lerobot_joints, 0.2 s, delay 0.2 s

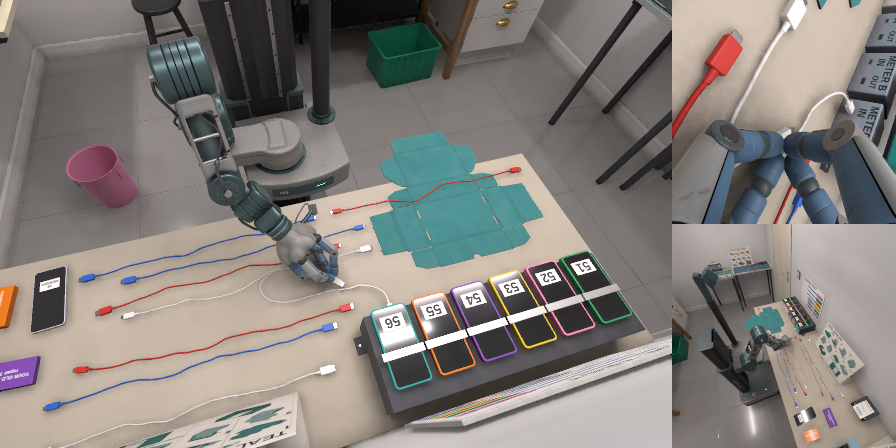R joints 93 -99 22 137 -29 -20 9, 459 35 847, 56 52 -64, 81 -21 54, 6, tips 0 -13 156, 12 0 155, 0 12 155, -12 0 155. Torso joints 518. Base. Camera 779 -64 1668, -47 17 -86, 29 96 2
{"j1.pos": 92.6, "j2.pos": -98.5, "j3.pos": 22.0, "j4.pos": 136.6, "j5.pos": -29.4, "j6.pos": -19.6, "j7.pos": 8.6, "grip.pos": 4, "thumb_x.pos": 0.0, "thumb_y.pos": -13.1, "thumb_z.pos": 155.7, "index_x.pos": 11.8, "index_y.pos": 0.0, "index_z.pos": 154.9, "middle_x.pos": 0.0, "middle_y.pos": 12.4, "middle_z.pos": 154.8, "ring_x.pos": -11.7, "ring_y.pos": 0.0, "ring_z.pos": 155.0, "t1.pos": 518.0, "forward.pos": 0.0, "left.pos": 0.0, "turn_left.pos": 0.0}

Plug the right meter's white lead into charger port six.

{"j1.pos": 92.5, "j2.pos": -98.5, "j3.pos": 22.7, "j4.pos": 136.6, "j5.pos": -29.6, "j6.pos": -20.1, "j7.pos": 8.2, "grip.pos": 8, "thumb_x.pos": 0.0, "thumb_y.pos": -16.2, "thumb_z.pos": 157.5, "index_x.pos": 16.2, "index_y.pos": 0.0, "index_z.pos": 156.9, "middle_x.pos": 0.0, "middle_y.pos": 16.4, "middle_z.pos": 156.8, "ring_x.pos": -16.1, "ring_y.pos": 0.0, "ring_z.pos": 156.9, "t1.pos": 518.0, "forward.pos": 0.0, "left.pos": 0.0, "turn_left.pos": 0.0}
